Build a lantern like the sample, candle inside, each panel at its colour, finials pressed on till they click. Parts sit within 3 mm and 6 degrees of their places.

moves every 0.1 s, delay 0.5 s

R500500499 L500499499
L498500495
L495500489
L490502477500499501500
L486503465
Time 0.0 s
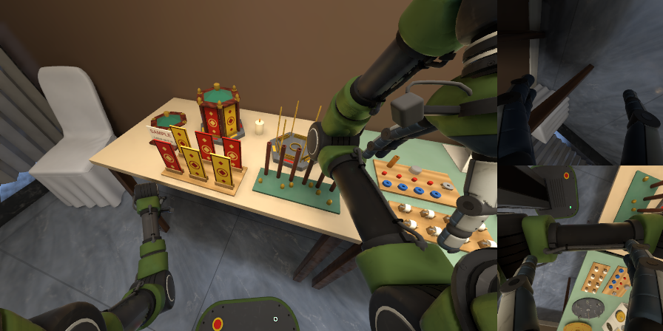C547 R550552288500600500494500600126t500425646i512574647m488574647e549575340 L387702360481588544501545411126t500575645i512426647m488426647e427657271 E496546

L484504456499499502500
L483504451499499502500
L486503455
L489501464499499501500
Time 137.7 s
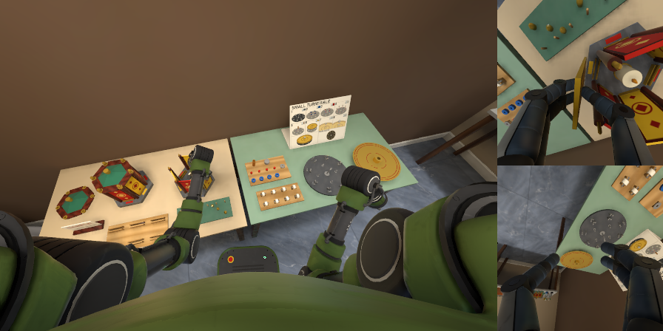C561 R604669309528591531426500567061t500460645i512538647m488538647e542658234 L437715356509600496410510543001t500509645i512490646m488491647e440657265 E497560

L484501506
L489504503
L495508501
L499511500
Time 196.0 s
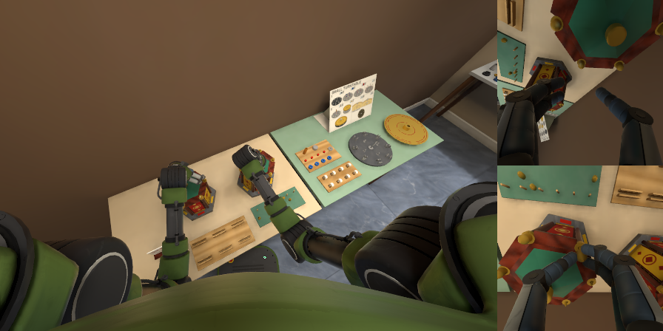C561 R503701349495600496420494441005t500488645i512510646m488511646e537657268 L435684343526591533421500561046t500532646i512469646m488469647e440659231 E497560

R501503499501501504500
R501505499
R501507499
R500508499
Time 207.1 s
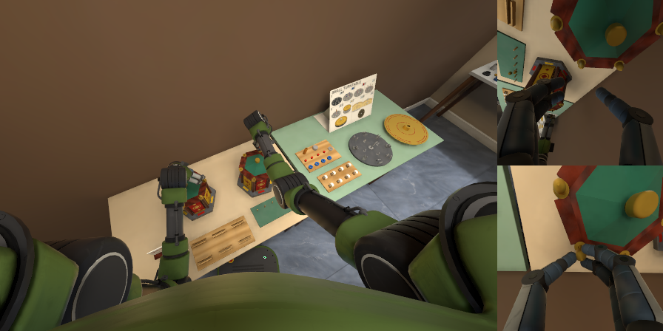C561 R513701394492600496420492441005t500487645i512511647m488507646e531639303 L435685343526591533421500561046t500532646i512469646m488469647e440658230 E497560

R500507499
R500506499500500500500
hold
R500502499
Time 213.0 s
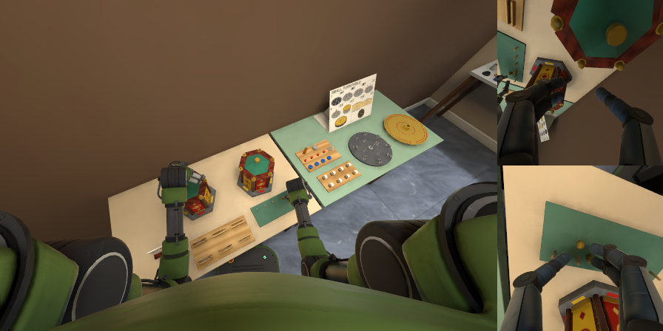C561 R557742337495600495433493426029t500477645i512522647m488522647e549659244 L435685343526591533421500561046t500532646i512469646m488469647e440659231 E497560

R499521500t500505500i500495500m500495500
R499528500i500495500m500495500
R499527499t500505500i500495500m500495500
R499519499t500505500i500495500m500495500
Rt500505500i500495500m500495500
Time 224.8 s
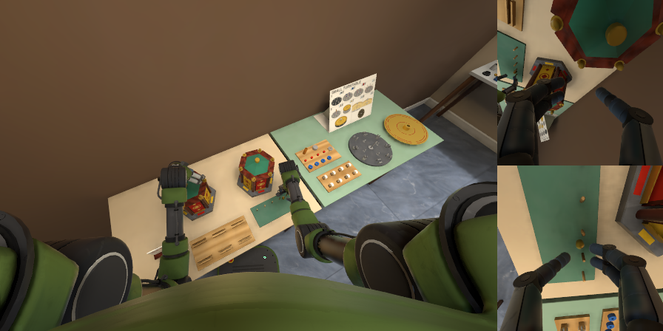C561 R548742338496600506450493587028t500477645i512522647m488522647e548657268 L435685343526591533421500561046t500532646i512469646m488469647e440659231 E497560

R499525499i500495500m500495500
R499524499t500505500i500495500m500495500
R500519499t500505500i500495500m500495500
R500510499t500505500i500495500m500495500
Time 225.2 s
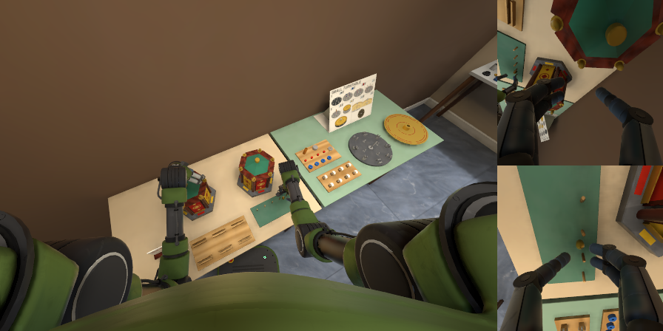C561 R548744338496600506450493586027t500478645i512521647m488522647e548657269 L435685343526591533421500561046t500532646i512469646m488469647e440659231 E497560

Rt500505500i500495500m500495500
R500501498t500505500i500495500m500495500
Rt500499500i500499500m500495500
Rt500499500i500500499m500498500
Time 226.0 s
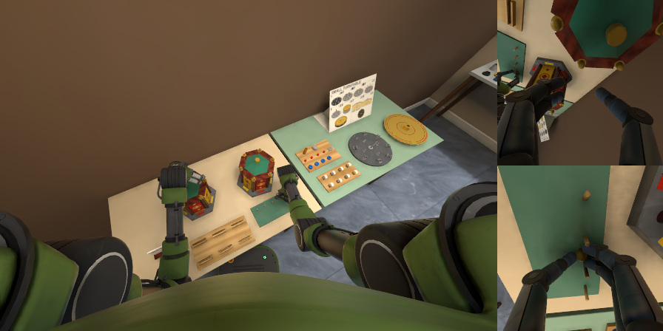C561 R548752338497600506450493586008t500487646i512512647m488511647e547656273 L435685343526591533421500561046t500532646i512469646m488469647e440659231 E497560

R500480500
R500465501501498500500i500492497
R501454505503496501500
R502450512505490501500
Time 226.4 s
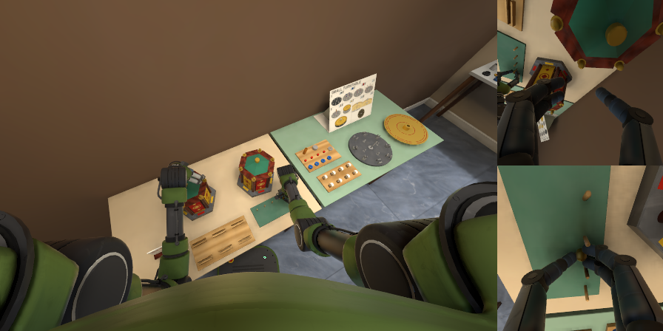C561 R548752338497600506450493586006t500488645i512511647m488510646e547656273 L435685343526591533421500561046t500532646i512469646m488469647e440659231 E497560

R504451520508485501500
R504454525508480501500
R503455528507477501500
R500455528505476500500
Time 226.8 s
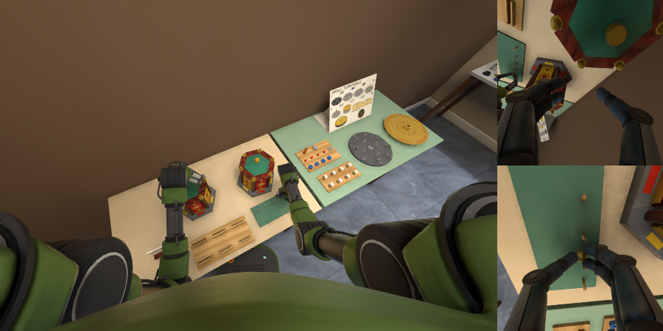C561 R548743338496600507449492586005t500488645i512511647m488510646e548657268 L435685343526591533421500561046t500532646i512469646m488469647e440659231 E497560

R495454528503476500500
R490455527502476500500
R485456528502476500500
R480458530502475500500
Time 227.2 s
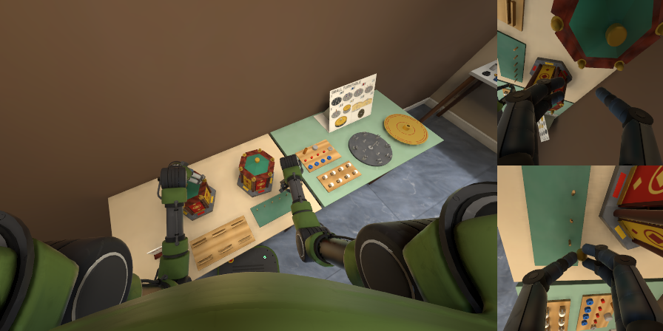C561 R549728346492599515433484573005t500488645i512511647m488510646e548658266 L435685343526591533421500561046t500532646i512469646m488469647e440659231 E497560

R475459531501475500500
R468460533501476500500
R462461533500476499500
R455463533499477498500
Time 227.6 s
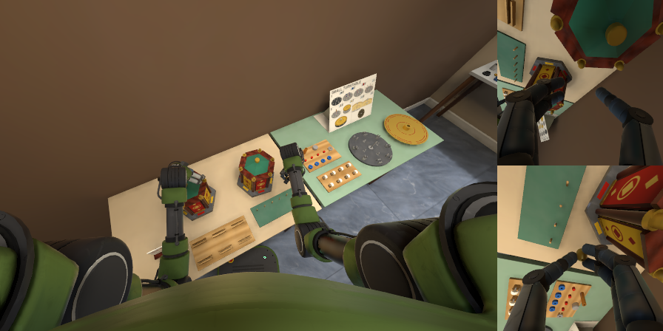C561 R547713356488598515416482551005t500488645i512511647m488510646e547657270 L435685343526591533421500561046t500532646i512469646m488469647e440659231 E497560

R449466532498477498500
R443473531498477497500
R439481529498478497500
R436492526498478496500
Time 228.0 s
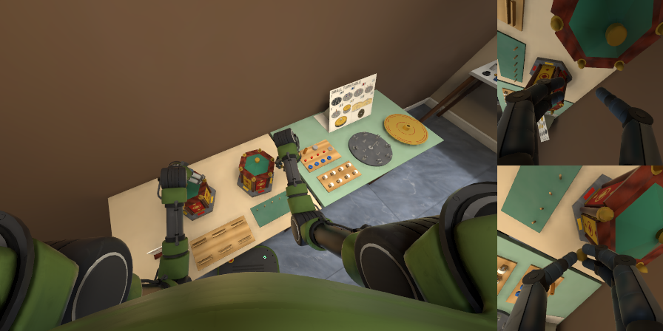C561 R537700366485598512405482526005t500488645i512511647m488510646e544654280 L435685343526591533421500561046t500532646i512469646m488469647e440659231 E497560

R435502523498479495500
R437515519498479495500
R442524516499481496500
R456528510499486497500
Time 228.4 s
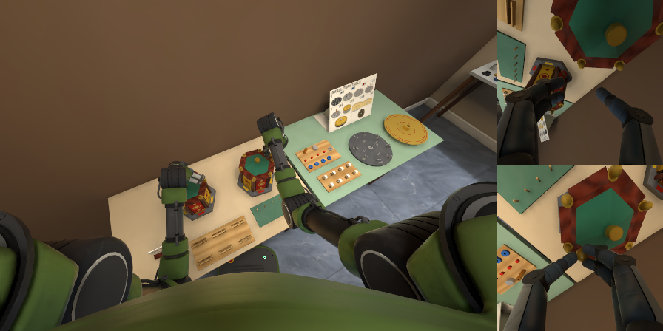C561 R519691377486599505401486500005t500488645i512511647m488510646e535647293 L435685343526591533421500561046t500532646i512469646m488469647e440659231 E497560

R472525506500491498500
R487517502
hold
hold
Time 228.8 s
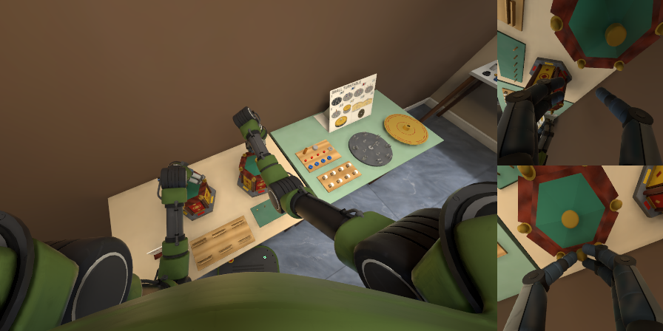C561 R499694385491600499403491477005t500488645i512511647m488510646e524637303 L435685343526591533421500561046t500532646i512469646m488469647e440659230 E497560

hold
hold
hold
R501502499500500501500
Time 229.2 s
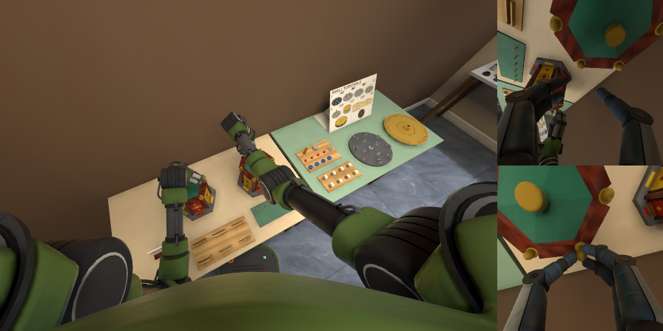C561 R491701386493600498405493469005t500488645i512511647m488510646e519632306 L435685342526591533421500561046t500532646i512469646m488469647e440658230 E497560

R501504499501500502500
R502507499
R502507499
R501508499
R501508499
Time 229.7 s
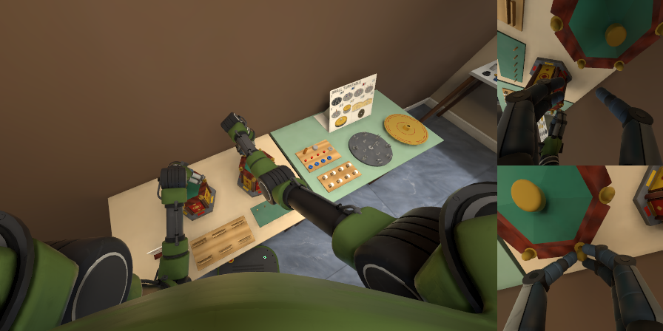C561 R491701387493600498405492469005t500488645i512511647m488510646e519633306 L435685343526591533421500561046t500532646i512469646m488469647e440658230 E497560

R500508499
R500507499
hold
hold
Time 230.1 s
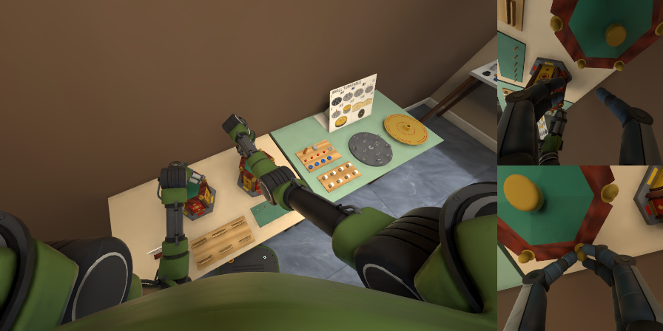C561 R491704387491600499405491469005t500488645i512511647m488510646e519633306 L435685343526591533421500561046t500532646i512469646m488469647e440658230 E497560

hold
hold
R501500499t500504499i500496499m500498500
Rt500499500i500499500m500499500
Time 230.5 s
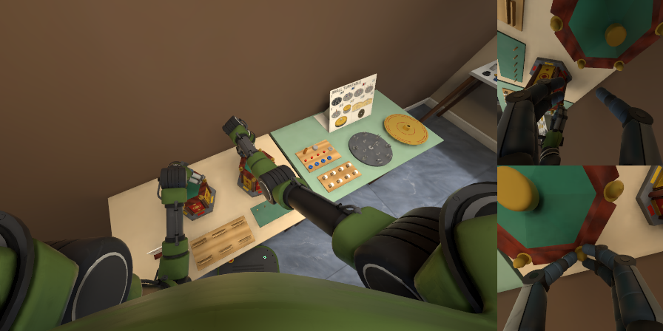C561 R491706387491600499405492469005t500488645i512511647m488510646e519632306 L435685343526591533421500561046t500532646i512469646m488469647e440658230 E497560

Rt500499500i500501500m500501500
Rt500497500i500503500m500503500
R502495498499500498500t500497500i500504500m500504500
R502489498499500496500t500504498i500496498m500497499
R502486499t500515494i500486495m500488496
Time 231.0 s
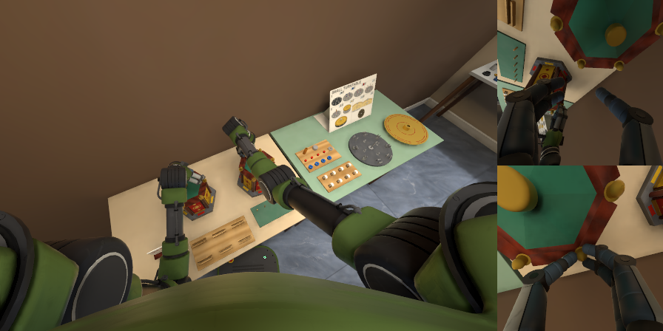C561 R491706387491600499405491469007t500488645i512512647m488510646e519632306 L435685343526591533421500561046t500532646i512469646m488469647e440658230 E497560

R501487499t500524488i500479491m500480491
Rt500522488i500481491m500482491
Rt500515491i500486493m500486493
R502502498t500513493
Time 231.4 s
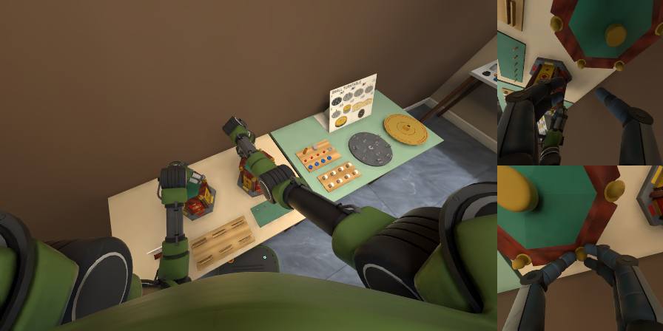C561 R491705387493600498405493469011t500485645i512514647m488513646e518632307 L435685343526591533421500561046t500532646i512469646m488469647e440658230 E497560

R502506499t500491506i500504504m500504504
R501510499t500493506i500503504m500502504
R501512499t500495505i500501503
R501513498t500499501i500501500m500501500
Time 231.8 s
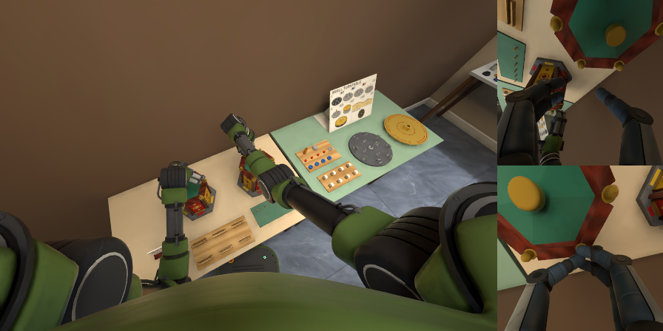C561 R492702387495600498405495469000t500499639i512503643m488503643e518632307 L435685343526591533421500561046t500532646i512469646m488469647e440659230 E497560

R501515497t500500499
R501514498t500503499i500499500m500499500
hold
hold
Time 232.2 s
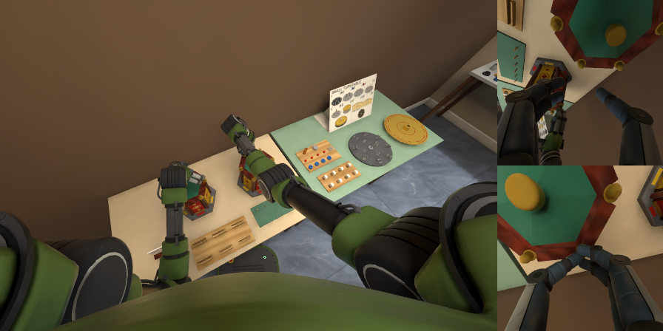C561 R492704387495600498405495469000t500494644i512503645m488503645e518631308 L435685343526591533421500561046t500532646i512469646m488469647e440659231 E497560

hold
hold
R501503498t500501500i500501502m500502501
R502492497t500499500i500504502m500505501
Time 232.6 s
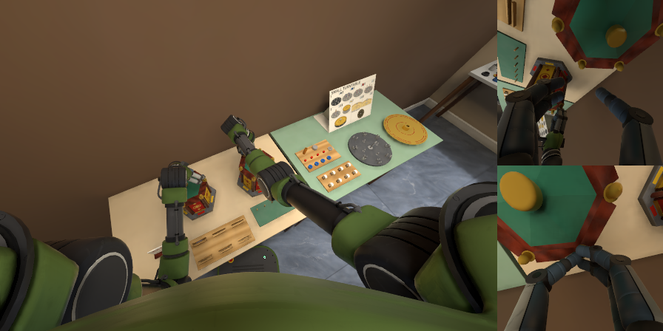C560 R491705388495600499405495469000t500493644i512502644m488502644e517630310 L435685344526591534421500561046t500532646i512469646m488469647e440659233 E497560

R503475491500497500500t500488501i500515502m500516502
R505459482500494500500t500480502i500524502m500524502
R509455465501489499500t500472501i500528501m500528501
R515461448500485499500t500472501i500527501m500529501
R518471437500482499500t500481500i500520500m500520500
R519478434500480499500
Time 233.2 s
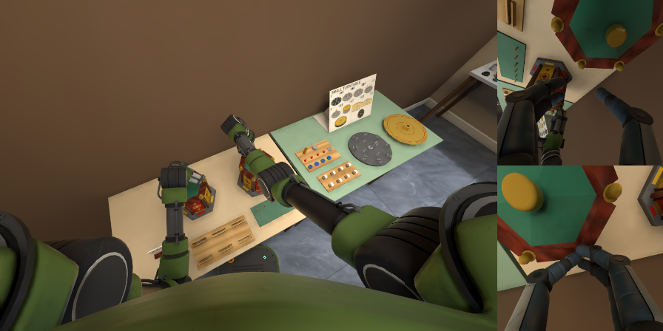C561 R492704387495600498405495469000t500493644i512504645m488504645e518632307 L435685343526591533421500561046t500532646i512469646m488469647e440659231 E497560

R520484434500479498500
R520488434500479498500
R519492432500479498500
R519496431501479499500
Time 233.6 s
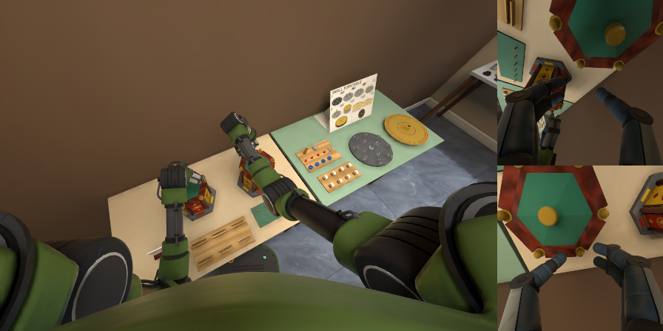C561 R495689373496600498411495455061t500460646i512538647m488539647e525645292 L435684342526591533421500561046t500532646i512469646m488469647e440658230 E497560

R519501430501479499500
R519505431501480499500
R519507432500480499500
R518507436500481499500
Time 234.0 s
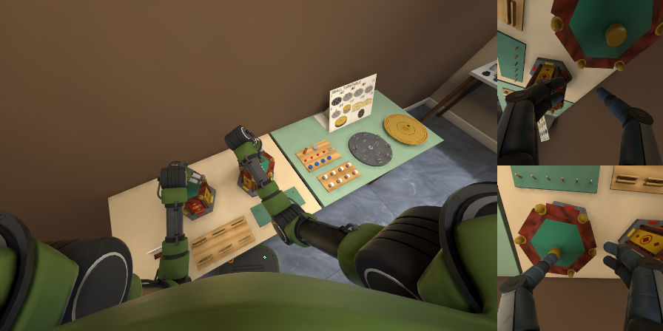C561 R500685355498600498422497438069t500457646i512543647m488543647e534655272 L435685343526591533421500561046t500532646i512469646m488469647e440659231 E497560

R515506447500484499500
R511504460501488499500
R506503476500493500500
R503501488
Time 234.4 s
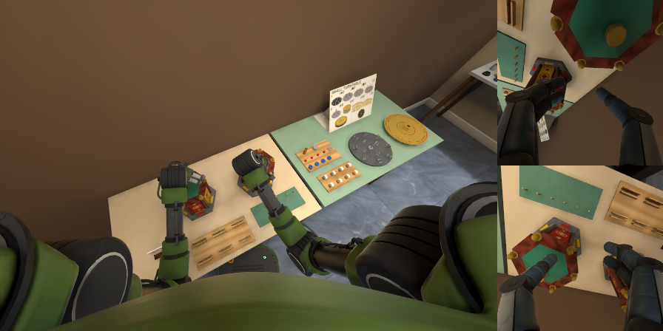C561 R506685332499600500438499421069t500457646i512543647m488543647e547659252 L435684343526591533421500561046t500532646i512469646m488469647e440659231 E497560

hold
hold
hold
hold
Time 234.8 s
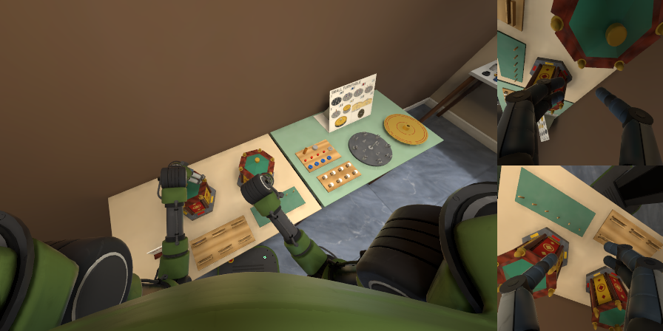C561 R510687316501600500453501412069t500457646i512543647m488543647e558658239 L435685343526591533421500561046t500532646i512469646m488469647e440659232 E497560

hold
hold
R499500499
hold
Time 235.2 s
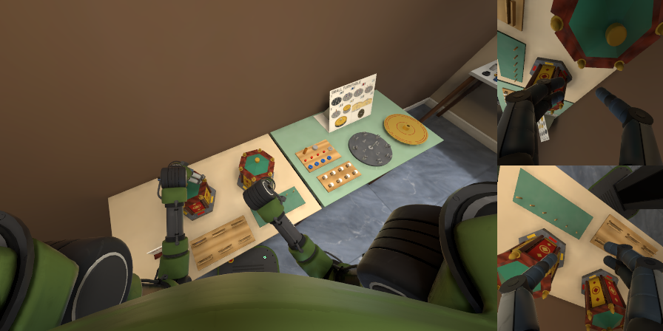C561 R511688314500600500455500411069t500457646i512543647m488543647e559658238 L435685343526591533421500561046t500532646i512469646m488469647e440659231 E497560

hold
R500500499
hold
hold
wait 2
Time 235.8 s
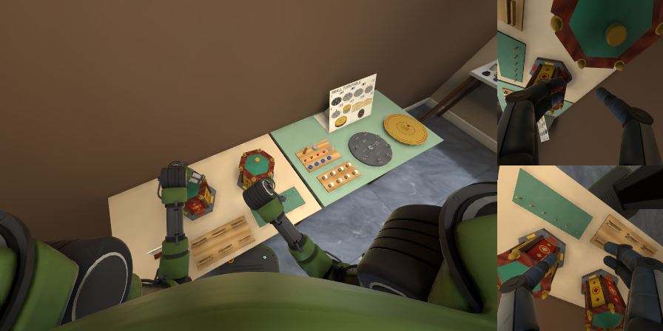C561 R511688314500600500455500411069t500457646i512543647m488543647e559658238 L435685343526591533421500561046t500532646i512469646m488469647e440659231 E497560

hold
hold
hold
hold
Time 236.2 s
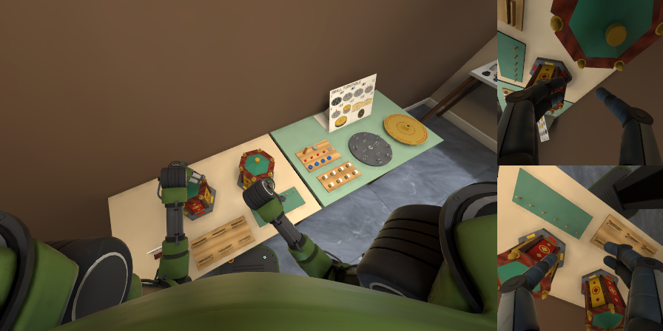C561 R511688314500600500455500411069t500457646i512543647m488543647e559658238 L435685343526591533421500561046t500532646i512469646m488469647e440659231 E497560

hold
hold
hold
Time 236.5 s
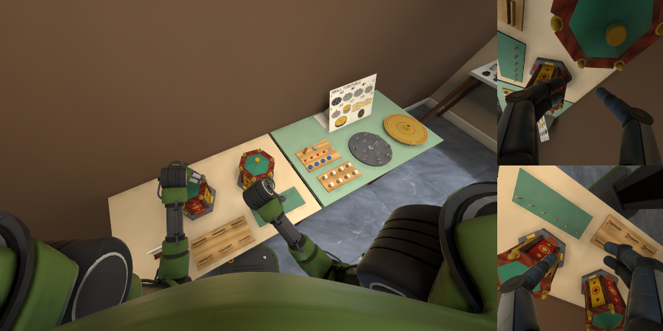C561 R511688314500600500455500411069t500457646i512543647m488543647e559658238 L435685343526591533421500561046t500532646i512469646m488469647e440659231 E497560

hold
hold
hold
hold
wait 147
done
